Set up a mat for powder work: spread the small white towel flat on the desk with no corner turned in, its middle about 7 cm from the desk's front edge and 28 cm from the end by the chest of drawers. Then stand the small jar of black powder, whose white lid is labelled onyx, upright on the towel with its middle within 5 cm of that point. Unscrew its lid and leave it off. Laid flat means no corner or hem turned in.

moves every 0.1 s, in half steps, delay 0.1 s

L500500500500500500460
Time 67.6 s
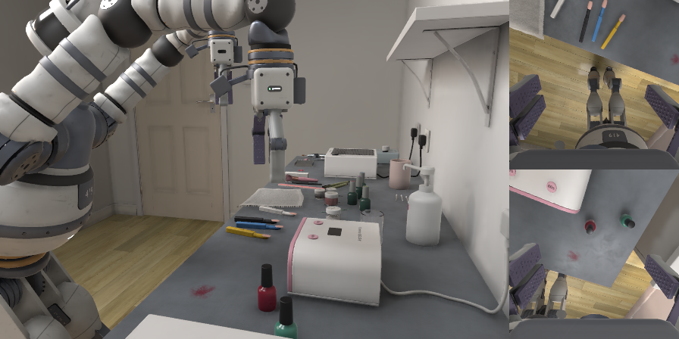C511 R507524386500600500507500400120e447465419 L482502480500600500508500400120e440465529

L504504504500506500460
R500500500 L509512511500516500460
L519524519502532500500
L528538530504548498460
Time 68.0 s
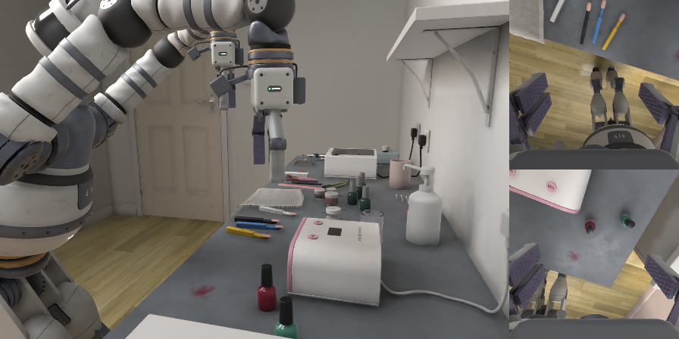C511 R507524386500600500507500400120e447465419 L483504482500600500499500400098e440466530

L537548541504562498467
L543554547504572498500e522544530
L545558549504576498500e522548532
L545560549504578498500e518544529
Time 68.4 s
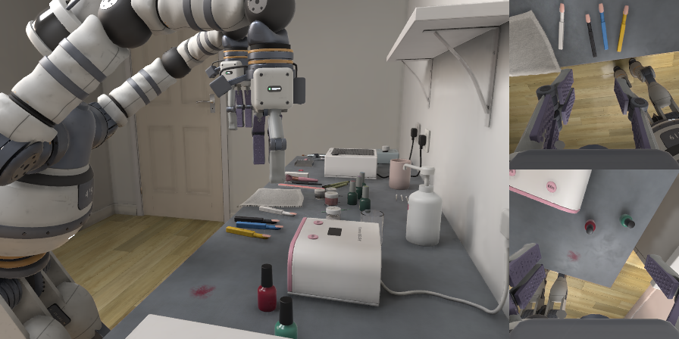C511 R507524386500600500507500400120e447465419 L492515491501600503452503412052e444473535

L545558549506580498500e512538525
L545558547506578498500e513540521
L547560550506578498500e513540519
L547558550506578496500e511542521
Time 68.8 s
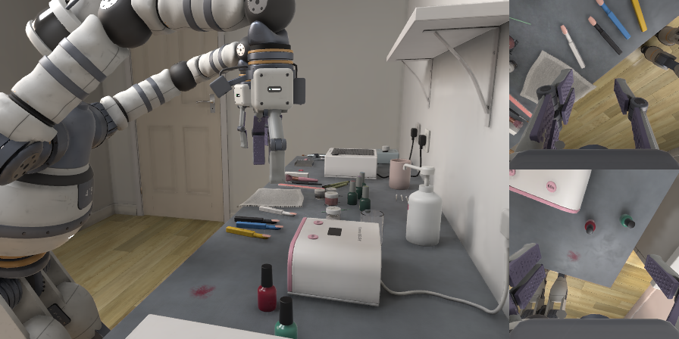C511 R507524386500600500507500400120e447464419 L501528501504600504411505454052e448483541

L547558550506578496500
L547558550508578497500
L547558550508576497500
L547560550508578499500
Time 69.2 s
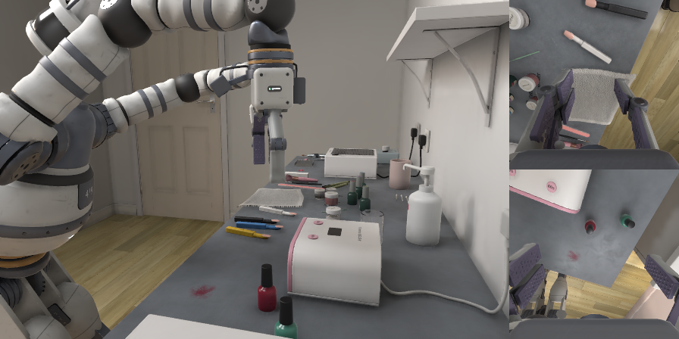C511 R507524386500600500507500400120e447464419 L512541512508600506401507512052e450491544

L545558549508576499500e508536507
L545558547508574497500e508540507
L543560545506564496500e510542503
L539562541506548496500
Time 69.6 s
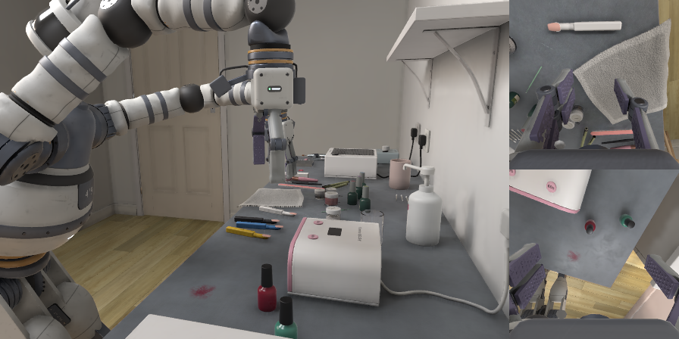C511 R507524386500600500507500400120e447464419 L521554523511599505423505563052e452499545

L534562533504530496500
L526558526502514498500
L519546519
L511530511
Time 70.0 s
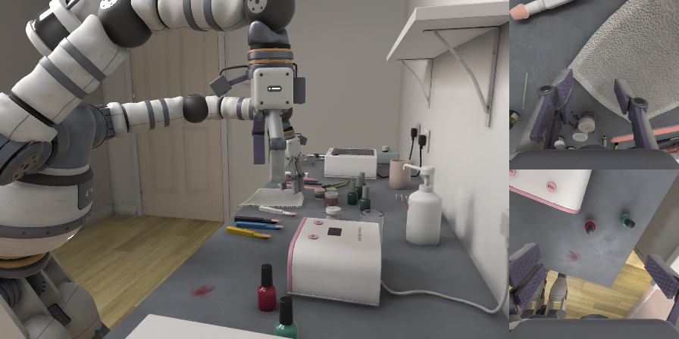C511 R507524386500600500507500400120e447464419 L527567530512599505436504577052e454507543

L506516504
L502506502
hold
hold
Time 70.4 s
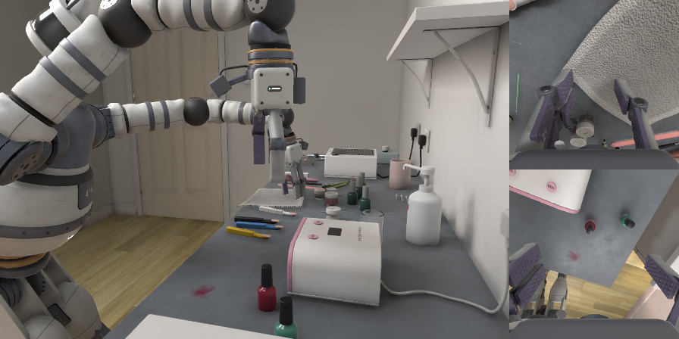C511 R507524386500600500507500400120e447464419 L528570531513599505436504577052e455509542

hold
L502502500
L504506502
L504508504
L502508504
L502510504
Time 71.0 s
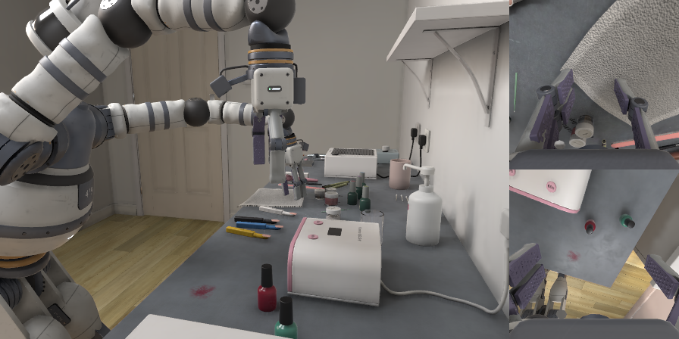C511 R507524386500600500507500400120e447465419 L529571531513599505436504577052e455510542

L500510502
L500510500
L500510500
L500512500
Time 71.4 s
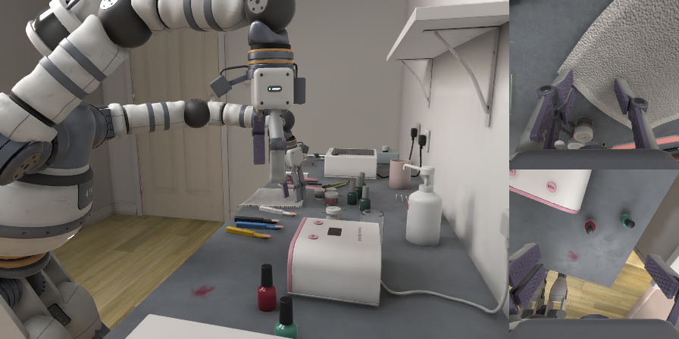C511 R507524386500600500507500400120e447465419 L529573532513599505436504577052e455511542

L500512500
L500512500
L500512500
L500500500
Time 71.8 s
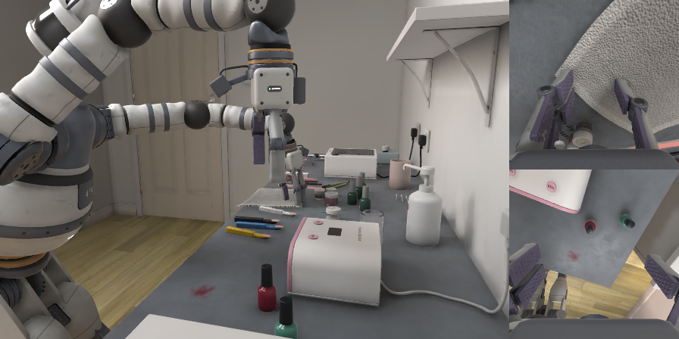C511 R507524386500600500507500400120e447464419 L529575532514599505436505577052e455512542

hold
hold
hold
hold
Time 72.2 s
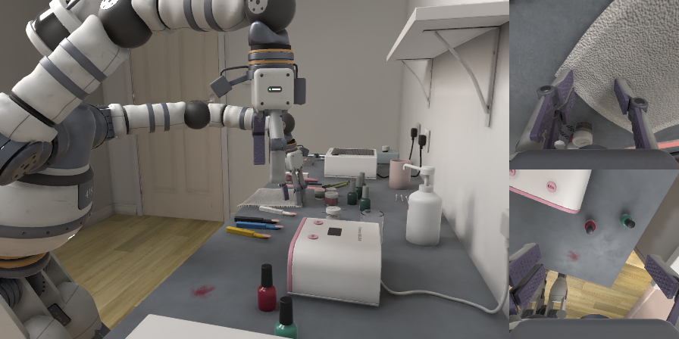C511 R507524386500600500507500400120e447465419 L529575532513599505436504577052e456512542

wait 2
L500504500
L500508500500500500490
L500508500500500500490
L498508502500500500490
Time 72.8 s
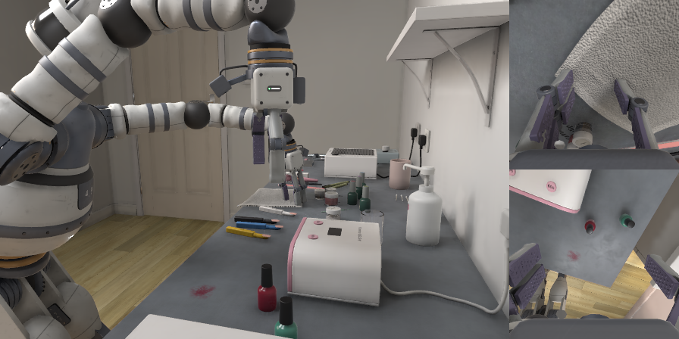C511 R507524386500600500507500400120e447464419 L529575532514599506436504577052e455512542

hold
L498508502500500500490
L498508504500500500490
L498508504500500500490
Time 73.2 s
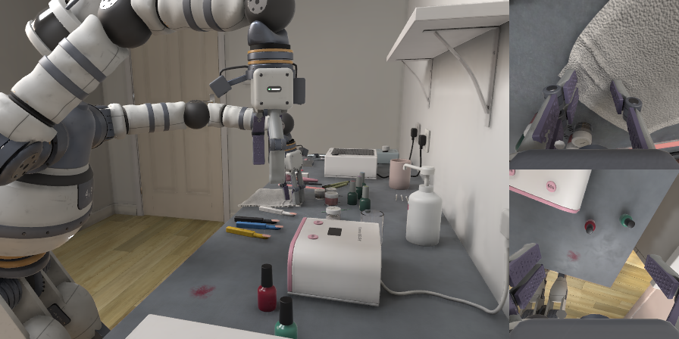C511 R507524386500600500507500400120e447465419 L529575532514599506436505577042e455512542

L498508504500500500490
L498510504500500500490
L498510504500500500490
L498510504500500502490
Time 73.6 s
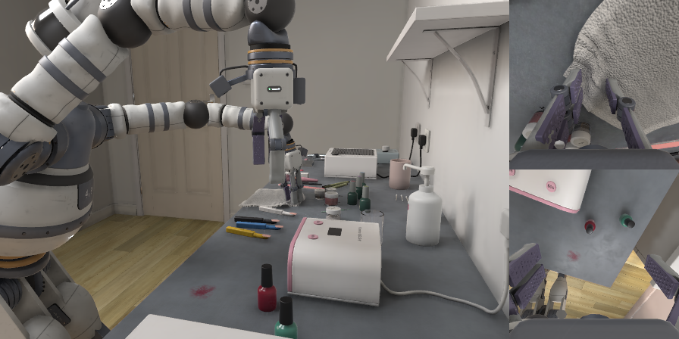C511 R507524386500600500507500400120e447465419 L528575532514599505436505577024e455511543

L498510504502500502490
L500510502502500500490
L500510502502500500490
hold
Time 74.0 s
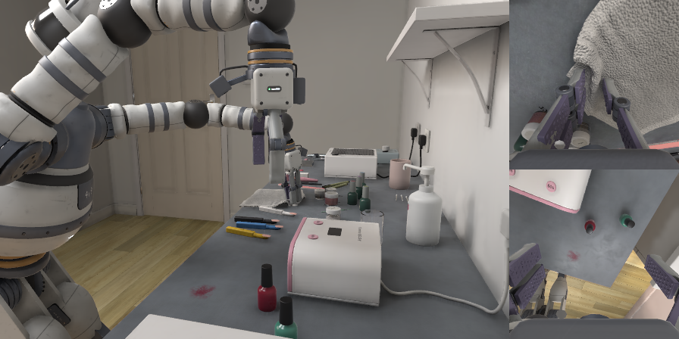C511 R507524386500600500507500400120e447465419 L528575532514599505436505577022e455511544

L500510502502500500490
L500510502500500500494
L500510502500500500494
L500510502502500502494
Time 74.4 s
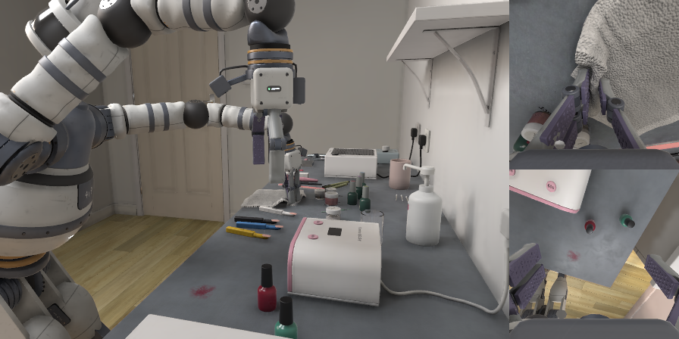C511 R507524386500600500507500400120e447465419 L528575532514599505436506577012e455512544

L500510502502502502495
hold
L498508504502500500500
hold
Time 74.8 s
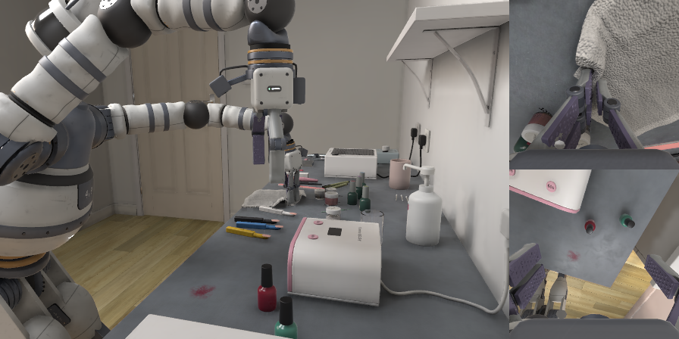C511 R507524386500600500507500400120e447465419 L528576532514599504436505577005e455512543

hold
L500508502
R500500502500498498460 L498502504
R496502502502496496460 L494492506500500498500
R492506505506492494460 L487470511500498494500
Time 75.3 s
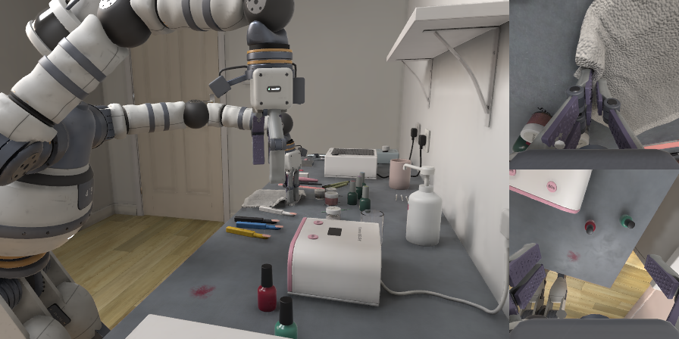C511 R507524386501600500508500400120e447464419 L528575533514599505436505577005e455511544

R485510507509488489500 L479440517501498490500
R479514509511484485460 L472420520501496490500
R475516512515480481463 L468408522499496490500e454460549
R475516512518476479500e472480504 L466402522499496488500e452464547
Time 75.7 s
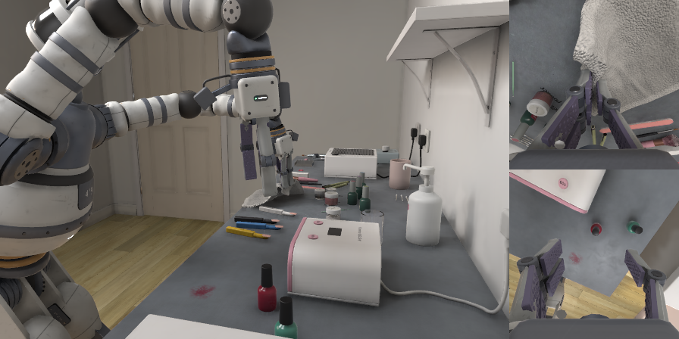C511 R502527389512599511521508403080e440458419 L522559537522597506435510575004e445502556

R475516512517476481500e485496517 L467400516499496488500e453464539
R475518512515476481500e493502520 L467398508501496488500e460462527
R475518512516478479500e497502514 L470398496501496488500e465464517
R475516512518478479500e498500504 L471398484499496488500e473464510
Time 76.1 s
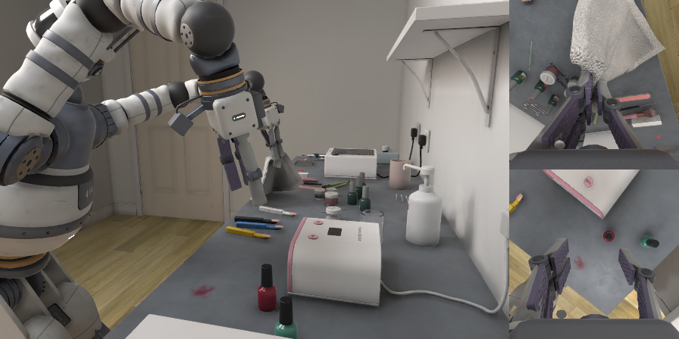C511 R498530391522595524538514408064e438458421 L516540539531595507434516574004e438496562

R475518512517476481500e502500494 L472404472499496490500
R473518512515476481500e503498488 L473420458499496492500
R475516512516476479500e503494482 L476440438496498494500
R475516512516476479500e506494474 L478464420494500500500
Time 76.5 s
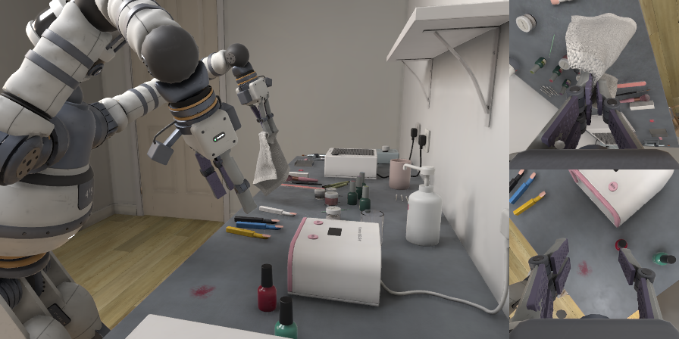C511 R492534394531586540555518419064e437457421 L510521532538592507434522572004e433489562

R473518512515476481500e508496467 L479484404492500503500
R473518512517478481500e509496459 L480494394490500505500
R475516512518478479500e511498457 L478498394490502505500
R473516512516476479500e519506459 L478498392490502505500
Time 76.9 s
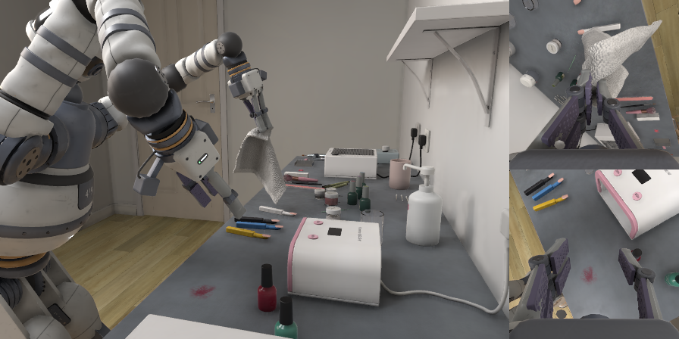C511 R486538396536575556571517432064e439456414 L505518511536593502433524571004e437484556

R473516512515476481500e529516464 L478498392490502505500
R473516512517476481500e535522466 L480500392490502505500
R473516512517476481500e533524460 L480500390490502505500
R473516510516476479500e524518450 L480498392488502505500
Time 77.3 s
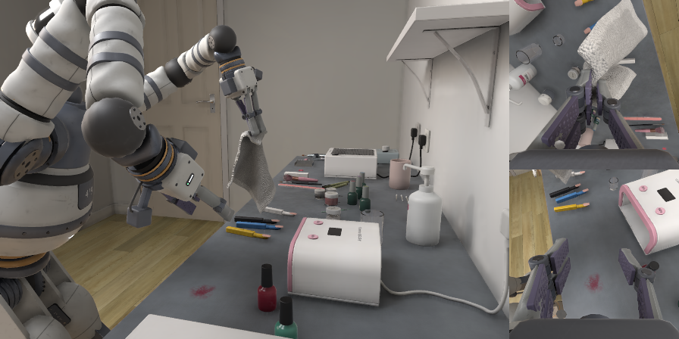C511 R480541399535561571584513448063e444459406 L500518487533594496433526570004e443480545

R473516512516476479500e518516443 L478498392488502505500
R475516512515478481500e518518445 L478498394490502503500
R475516510515480483500e518522451 L478500392490502503500
R481512507511484487500 L481500400490502503500
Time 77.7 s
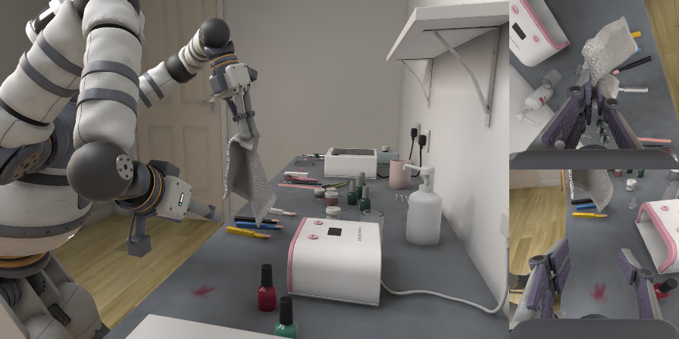C511 R475544402530547583593504464064e449463395 L495517464529595489433528569004e448477531

R486508505509488493500 L481500406490502503500
R492502503504492494500 L484496421492502503500
L487498437
L491500453496502502500
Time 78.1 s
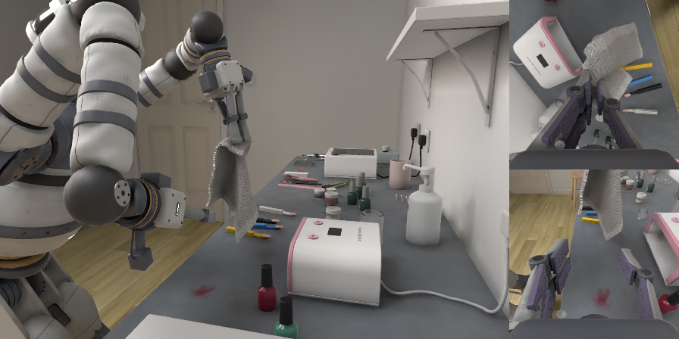C511 R472546403526540588596500471064e451466388 L491517445525595484433529568004e451475517

L494500469496500500500e505506480
L497500486496500500500
L498500494
hold
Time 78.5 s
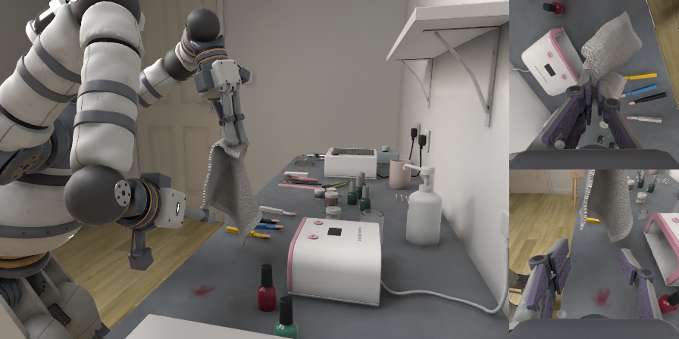C511 R472546403526541588596500471064e451466388 L490517439525595482433530568004e452476511

hold
hold
hold
hold
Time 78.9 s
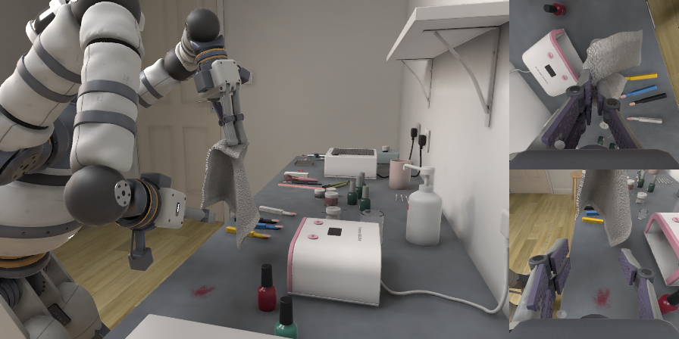C511 R472546403526541588596500471064e451466388 L490517439525595482433531568004e452476511

hold
hold
hold
hold
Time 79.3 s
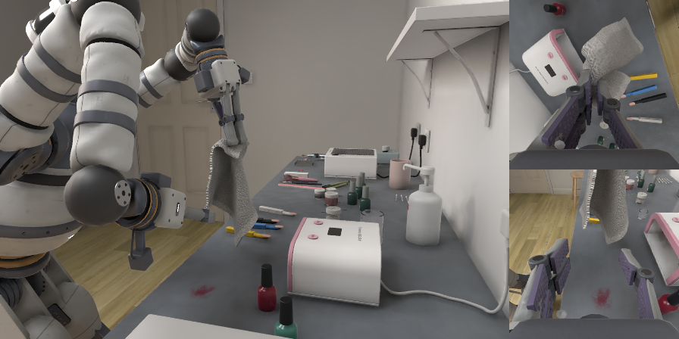C511 R472546403526541588596500471064e451466388 L490517439525595482433531568004e452476511

hold
hold
hold
hold
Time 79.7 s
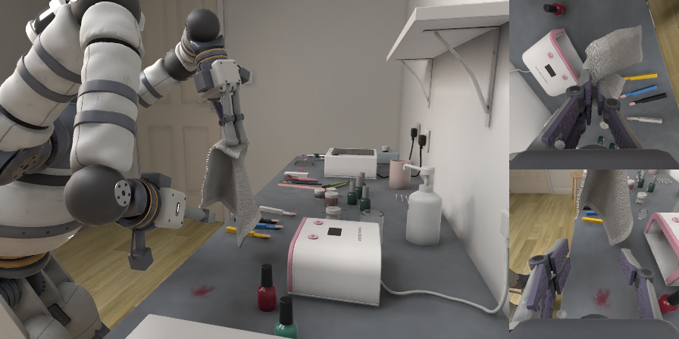C511 R472546403526541588596500471064e451466388 L490517439525595482433531568004e452476511

hold
hold
hold
hold
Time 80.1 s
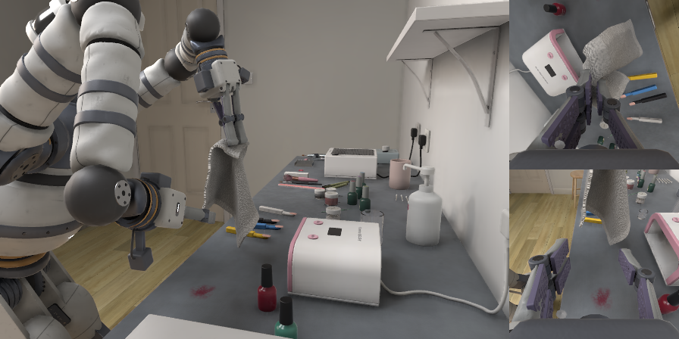C511 R472546403526541588596500471064e451466388 L490517439525595482433531568004e452476511

hold
hold
hold
hold
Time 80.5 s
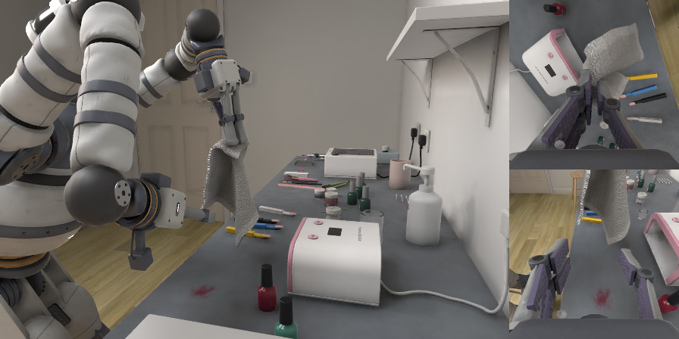C511 R472546403526541588596500471064e451466388 L490517439525595482433531568004e452476511

hold
hold
hold
hold
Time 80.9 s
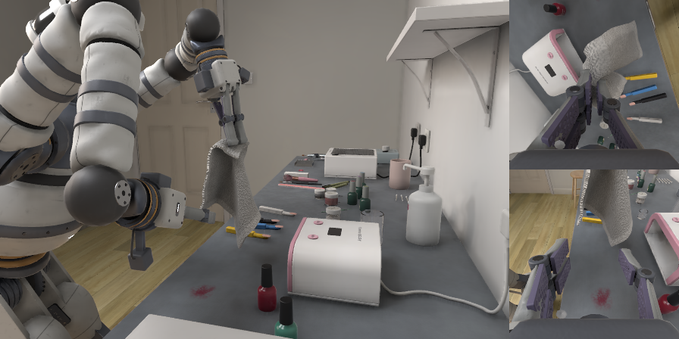C511 R472546403526541588596500471064e451466388 L490517439525595482433531568004e452476511

hold
hold
hold
hold
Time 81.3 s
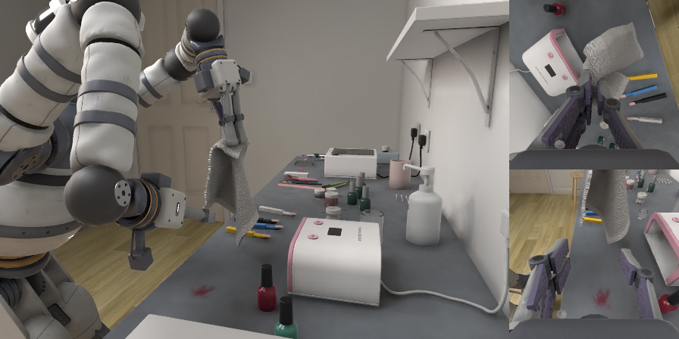C511 R472546403526541588596500471064e451466388 L490517439525595482433531568004e452476511

hold
hold
hold
hold
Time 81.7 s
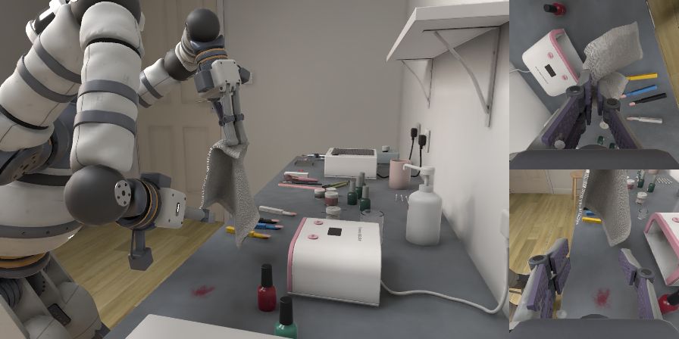C511 R472546403526541588596500471064e451466388 L490517439525595482433531568004e452476511

hold
hold
hold
hold
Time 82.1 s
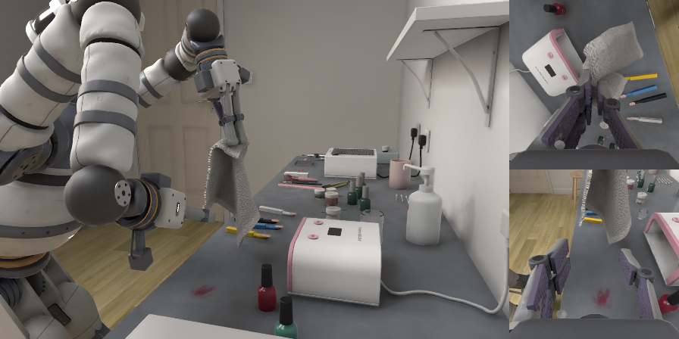C511 R472546403526541588596500471064e451466388 L490517439525595482433531568004e452476511

hold
hold
hold
hold
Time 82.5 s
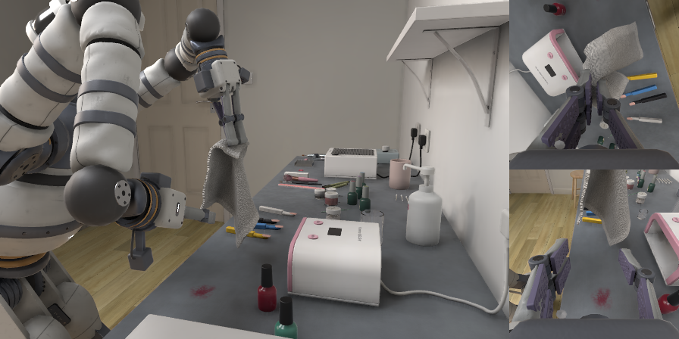C511 R472546403526541588596500471064e451466388 L490517439525595482433531568004e452476511

hold
hold
hold
hold
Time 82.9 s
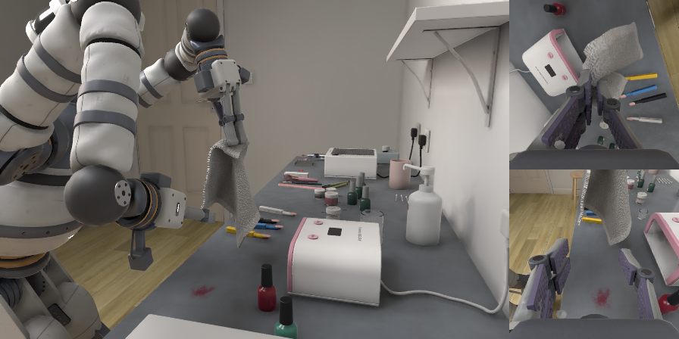C511 R472546403526541588596500471064e451466388 L490517439525595482433531568004e452476511

hold
hold
hold
hold
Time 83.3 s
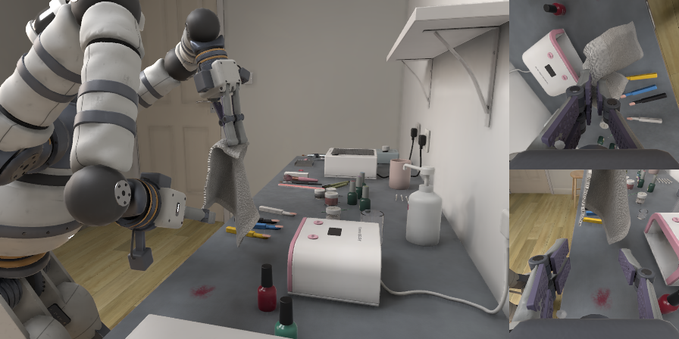C511 R472546403526541588596500471064e451466388 L490517439525595482433531568004e452476511

hold
hold
hold
hold
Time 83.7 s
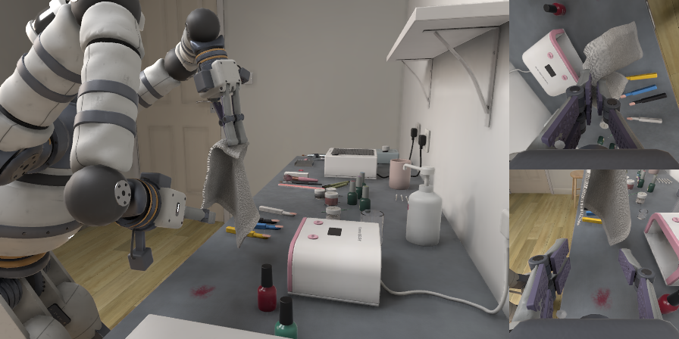C511 R472546403526541588596500471064e451466388 L490517439525595482433531568004e452476511

R501502512500498500488
R500504528500494500500
R498504550500490500500
R499506568500486500500e506500549
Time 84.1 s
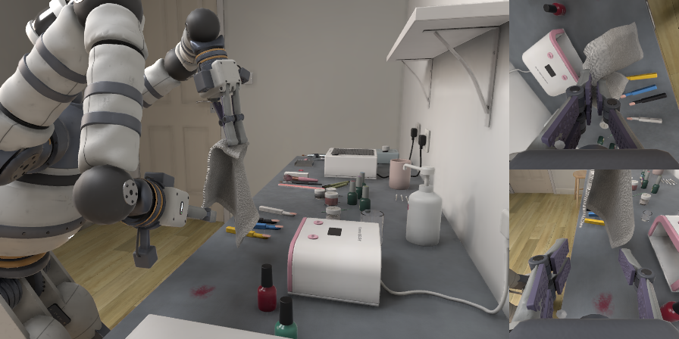C511 R472547407524541588597500474059e451466390 L490517439525595482433530568004e452476511

R500506576500484500500e506502557
R500508578500484500500e504502554
R501508572500488500500e501502548
R503508566500492500500e499502542
